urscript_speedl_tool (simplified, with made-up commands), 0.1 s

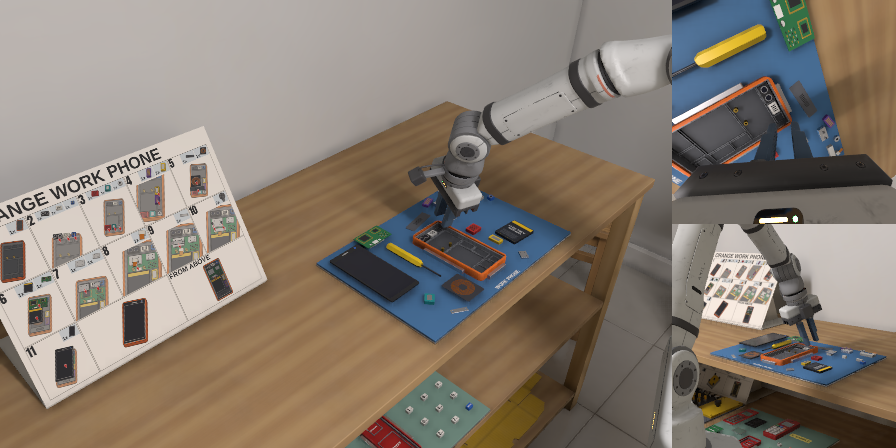R 213 724 1057, -8 95 31, -38 -32 87, 20. Camera 775, 0 58 82, 100 0 0

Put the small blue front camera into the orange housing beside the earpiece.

speedl(in_tool([-0.176, 0.110, 0.036, 0.46, -0.29, 1.45]), a=5)
rq_move(209)
